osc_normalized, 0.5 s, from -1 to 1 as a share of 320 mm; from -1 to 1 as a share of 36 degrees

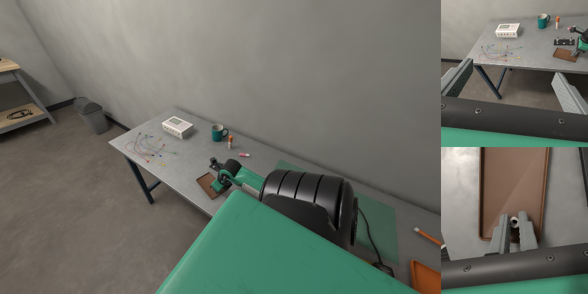R 400 -458 22, 37 -3 -93, -7 -100 0, 13. L 538 80 504, 33 -87 -37, -91 -19 -37, 110. Camera 102 -69 728, 43 -61 -66, -82 -58 0

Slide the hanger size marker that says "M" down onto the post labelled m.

[0.004, -0.012, 0.077, 0.000, 0.001, -0.007, 1.00, 0.000, 0.000, 0.000, 0.000, 0.000, 0.000, -1.00]
